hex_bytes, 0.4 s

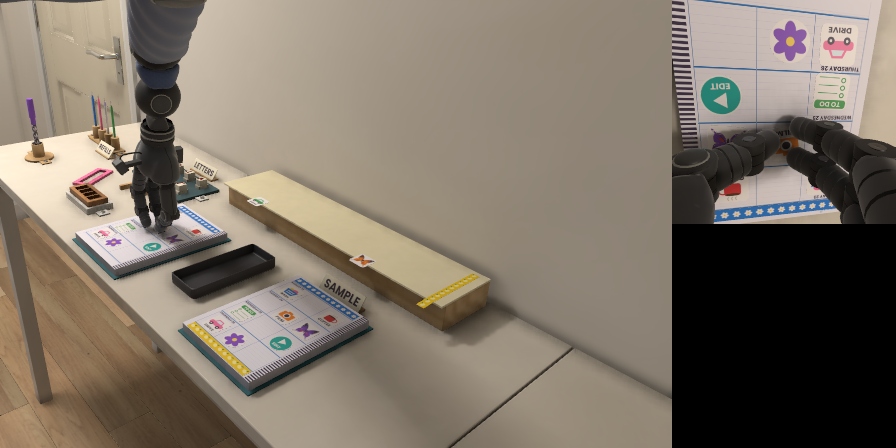R -326 542 1073, -12 98 13, -65 -18 74, 6, tips 0 -15 177, 15 14 179, -15 13 178. Camera 530, 2 44 90, 100 -5 0

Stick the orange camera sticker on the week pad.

8068027DB8227F37FDF368007F37FF800800800800800800
